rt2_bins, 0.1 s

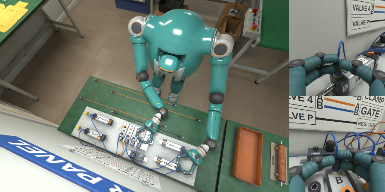R 611 -18 80, 94 -33 -6, -31 -93 17, 4, tips 0 -11 130, 12 8 130, -12 11 132. L 673 248 80, 82 -56 -6, -57 -81 -14, 3, tips 0 12 131, 12 -5 130, -12 -10 132. Base. Camera 651 75 955, -35 -19 -92, -36 93 -5

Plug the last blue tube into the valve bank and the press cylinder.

0 128 129 127 128 128 128 255 128 120 133 128 135 132 128 136 132 128 128 126 128 128 128 255 128 136 133 128 121 131 128 120 131 128 128 128
